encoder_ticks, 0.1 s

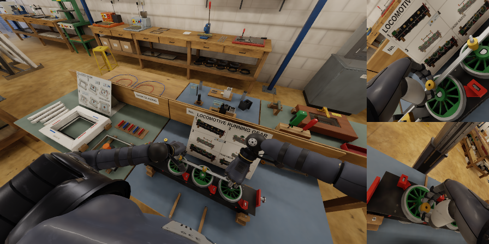R joints 74 27 -105 90 112 -79 -111, 384 -94 161, 1 0 -100, -98 22 -1, 17, tips 15 30 124, 24 61 125, 6 62 125, -10 41 59, -22 40 53. L joints 4 51 -42 133 11 -70 49, 377 187 159, 0 2 -100, -98 21 0, 18, tips 16 -30 124, 24 -63 125, 6 -62 125, -10 -40 60, -21 -39 54. Torso joints 900. Base. Camera 120 36 770, 60 30 -74, 45 -89 0
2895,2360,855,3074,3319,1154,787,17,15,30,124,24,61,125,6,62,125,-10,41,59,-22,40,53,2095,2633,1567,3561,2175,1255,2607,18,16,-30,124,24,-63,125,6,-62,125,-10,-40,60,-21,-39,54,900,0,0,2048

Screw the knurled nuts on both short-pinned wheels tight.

2882,2443,866,3133,3333,1301,980,2,16,41,121,22,55,123,6,58,123,-10,41,57,-22,41,51,2181,2744,1510,3515,2415,1468,2334,3,15,-44,120,22,-57,123,6,-57,123,-10,-41,57,-21,-40,52,900,0,0,2048
